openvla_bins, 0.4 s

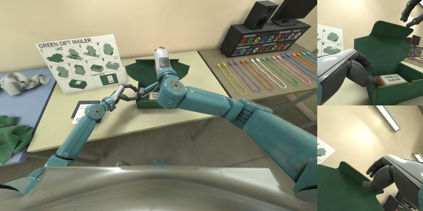R -3 -187 459, -11 -28 95, 0 -96 -28, 25, tips 15 27 124, 21 67 126, 4 67 125. L -129 -66 598, 79 6 61, 10 97 -22, 28, tips 15 -25 124, 21 -68 125, 4 -68 125. Base. Head 0 57. Camera 566, 0 -54 -84

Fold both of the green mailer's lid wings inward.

176 127 129 76 114 128 66 128 128 128 128 128 128 128 128 128 81 82 115 100 114 116 77 134 123 128 128 129 128 128 128 128 128 128 128 128 128
